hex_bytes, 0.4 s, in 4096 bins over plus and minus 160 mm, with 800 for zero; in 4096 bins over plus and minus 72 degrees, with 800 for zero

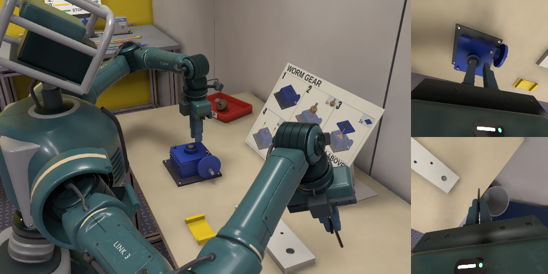R 222 482 573, 40 90 17, 90 -36 -24, 4. L -35 545 1045, -1 100 0, 45 1 -89, 17. Base. Camera 666, -1 47 88, 100 2 0

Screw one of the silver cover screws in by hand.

800800800800800800FED8D99198627FF80C2C0D97800800800
